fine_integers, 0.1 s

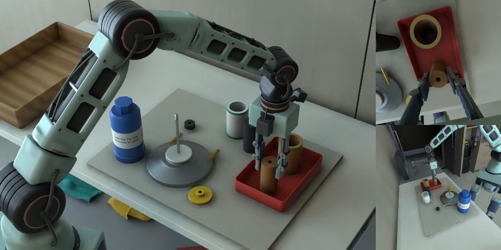R 423 -391 99, 0 1 -100, -34 -94 -1, 41. Base. Camera -664 -538 1116, 74 23 -63, 27 -96 -4
42273,-39117,9869,-30833,5376,99,4115,0,0,0

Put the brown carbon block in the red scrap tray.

42286,-39103,9471,-30848,5374,65,3536,-9,6,0
